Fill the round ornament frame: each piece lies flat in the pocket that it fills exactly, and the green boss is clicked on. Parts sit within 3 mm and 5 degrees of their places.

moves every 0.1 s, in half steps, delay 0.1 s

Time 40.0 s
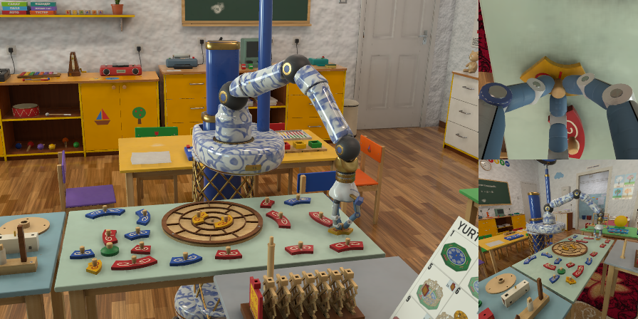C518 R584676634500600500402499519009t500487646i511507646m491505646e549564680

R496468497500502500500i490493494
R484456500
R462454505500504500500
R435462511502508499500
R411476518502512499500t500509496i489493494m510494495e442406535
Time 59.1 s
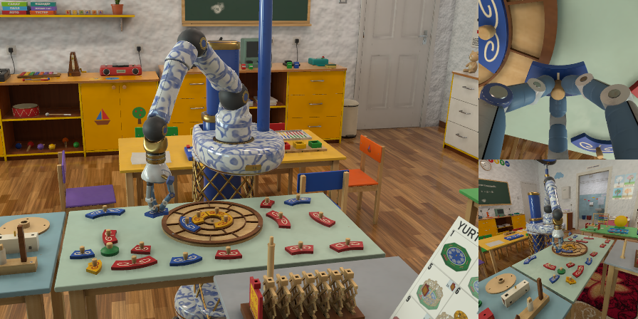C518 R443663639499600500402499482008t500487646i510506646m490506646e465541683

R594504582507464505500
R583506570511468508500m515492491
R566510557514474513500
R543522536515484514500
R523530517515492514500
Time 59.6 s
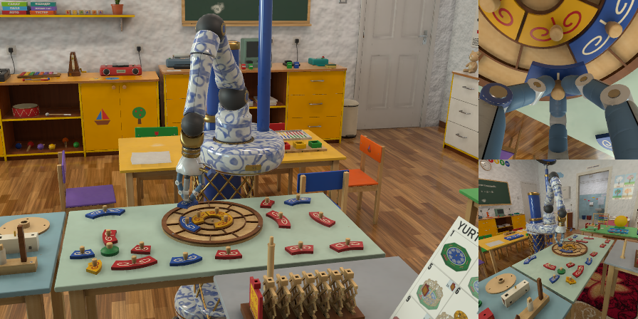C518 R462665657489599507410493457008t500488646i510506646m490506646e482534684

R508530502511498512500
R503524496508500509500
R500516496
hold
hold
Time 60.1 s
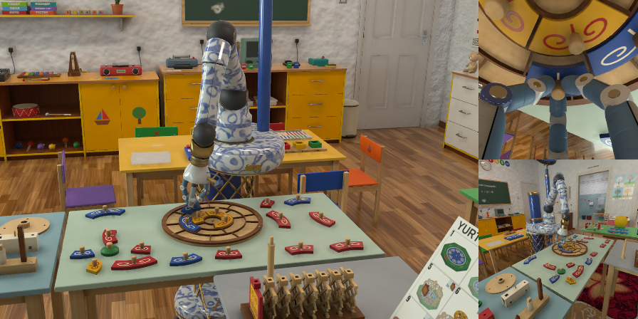C518 R463670658482598513411489455008t500488646i510506646m490506646e488538678

hold
R499514498497496502500
R500522500494494501500
R503518498
R503510494
R502508495496500493500
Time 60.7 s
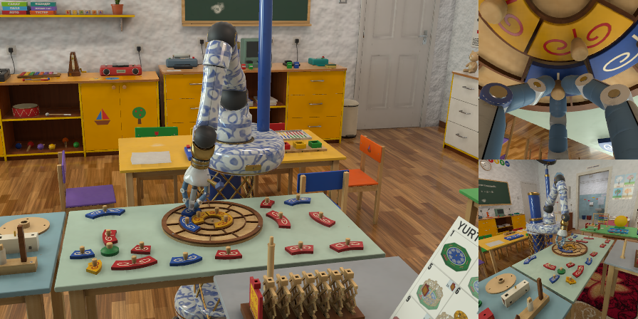C518 R463673658481598509412488453008t500488646i510506646m490506646e489540677

R499508498490500487500
R494510501485500477500
R490512503482500471500t500507496i490493494m510494494
R491508500486500480500t500507497
Rt500508496i489492493m511494493
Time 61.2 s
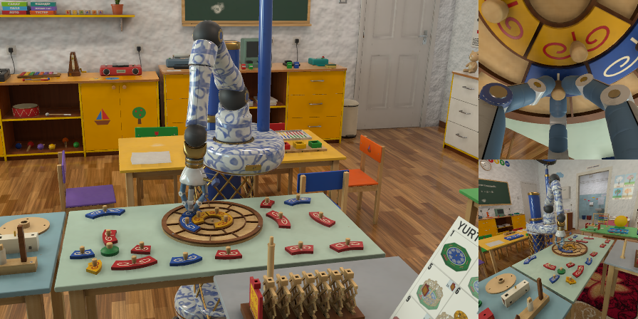C518 R462675658498600498411497455009t500487646i510506646m489506646e471538683

R503504496499500498500t500509496i488492493m512494493
hold
Rt500507497i491494495m509495495
R501504497t500502499i497498499m503498499
R501506497t500499500i501500500m499500500
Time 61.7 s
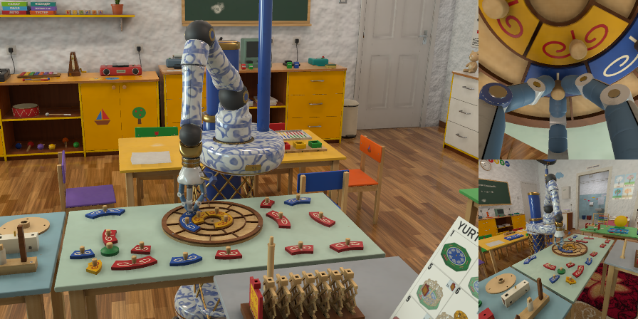C518 R462675658499600497411498454009t500487646i511506646m489506646e470538684

Rt500498500i501500500m499501500
Rt500498500i502501500m498501500
Rt500498500
Rt500498500i502501500m498501500
Rt500499500
R499498498t500497500i504502500m497502500
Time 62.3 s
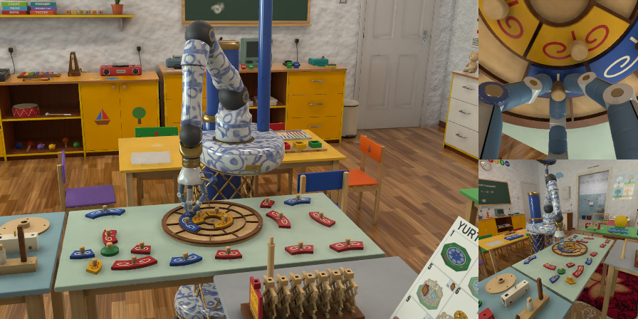C518 R463675658499600497411498454016t500484646i513508647m486507646e470539683

R499482498502500499500t500493500i507504500m493504500
R498468497m494504500
R492464498504502500500
R480470497504506500500
R455484498504510500500t500499501
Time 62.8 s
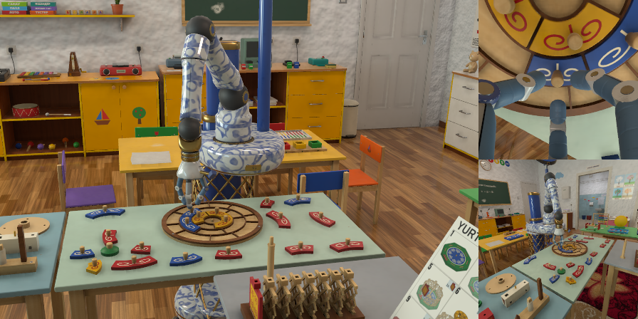C518 R461668659500600499411499455031t500477646i520512647m480511646e470534689

R430498502503516498500e451488548
R405504503502524499500e439496550
R390504504500528500500
R384504506500528500500
R381502505500528500500
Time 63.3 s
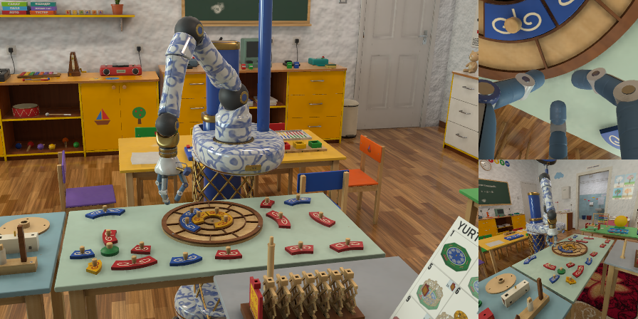C518 R438666660501600500404501474032t500476647i521512647m479512646e456538694

R381504505499530503500
R381504505499530503500
R381504505501528502500
R385506507500526500500
R397512505498524501500e448526538
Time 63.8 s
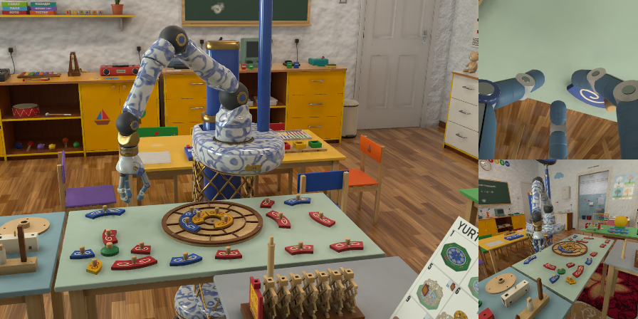C518 R406666662501600501400501500032t500476647i521512647m479512646e443547697

R412514503499522503500e455524534
R441514501501516502500
R468512500501508502500
R485508497
hold
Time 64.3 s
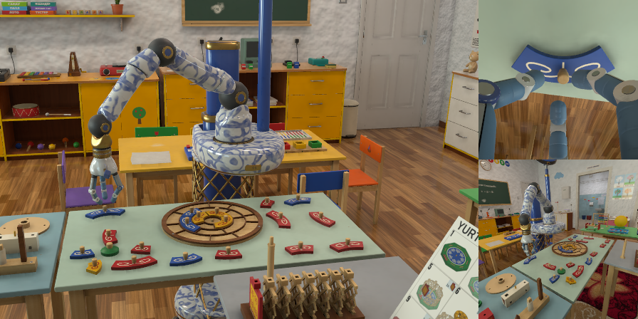C518 R389669664500600501401500515032t500476647i521512647m479512646e436554698

R501502497
hold
hold
R498512497t500502500i499499500m501500500
R498520497t500506500i495497500m504498500
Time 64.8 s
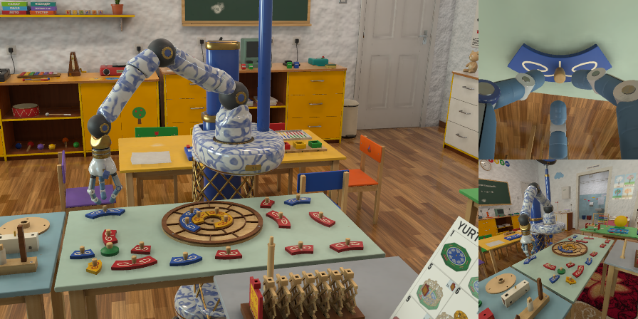C518 R389669664500600501401500514032t500476647i521512647m479512646e436555698

R499526498500502500500
R499528498t500506500i495497500m504498500
R499526498t500506500i495497500m504498500
R499520498t500506500i495497500m504498500
R499514498t500506500i495497500m504497500
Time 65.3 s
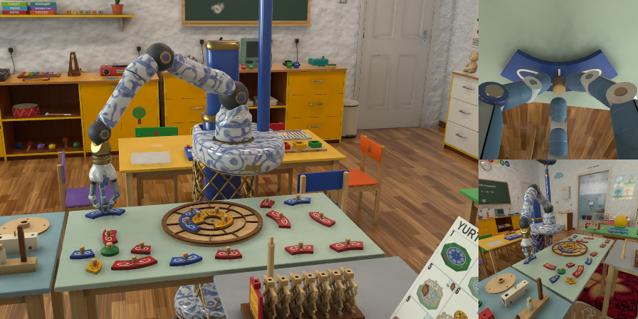C518 R389675664500600501401500515017t500485647i514508647m485509647e435558697

Rt500506500i495497500m504497500
Rt500501499i499500499m504497500
R499504498t500504498i495497497m504498498
Rt500509495i489493493m510494494
Rt500511495i486492493m511494493
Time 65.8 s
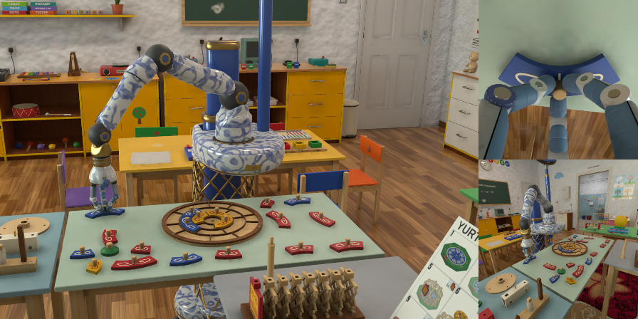C518 R389676664500600500401500515010t500489647i512506647m488507647e434559696

R499502498t500510495i487493493
R499490498
R501476497500498500500
R510460494500490500500m511494494
R523452492500476500500
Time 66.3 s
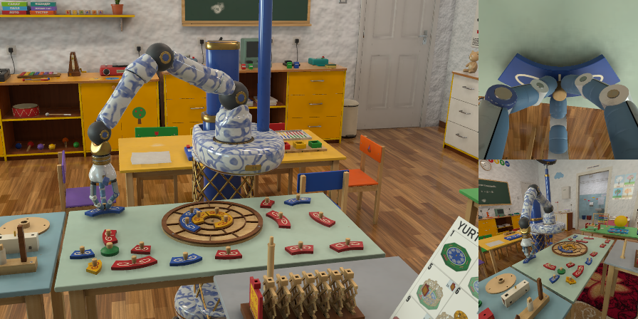C518 R389672664500600500401500514009t500490647i511506647m488507646e436555698

R543456487499456498500
R564468483499436498500
R580484478502418499500t500510495i486492492m513493493
R590496477502406499500t500511494i485491490m515492491e518456536
R594502475502404499500t500513493i483490489m516491490e513462536
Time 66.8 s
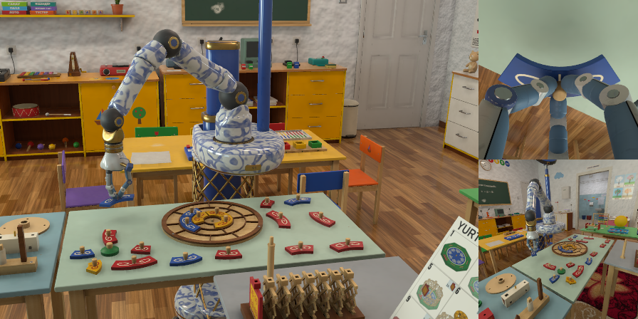C518 R407663659499600500413499451008t500490647i510506647m488507646e443545700

R595504477501402497500
R596504476501402497500
R596504476499402498500
R594502475499402498500
R595502477502402499500
